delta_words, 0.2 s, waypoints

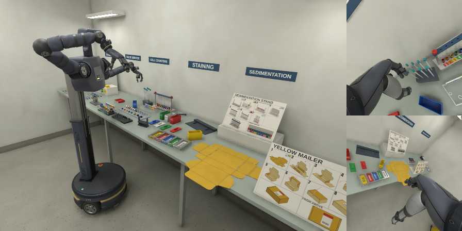R -348 178 1276, 0 100 0, 100 0 -9, 96, tips 15 -12 123, 21 106 124, 4 106 125, -13 107 122, -28 104 102. L -401 451 2322, 0 100 0, -65 0 -76, 33, tips 15 -23 125, 24 -70 126, 6 -71 125, -10 -40 66, -21 -39 59. Base. Camera 777, 1 36 93, 100 -2 0

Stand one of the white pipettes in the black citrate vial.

R away 1t500500500 L right 3 down 2 away 1 close 2t500498500i500502500m500502500r500500500l500500500
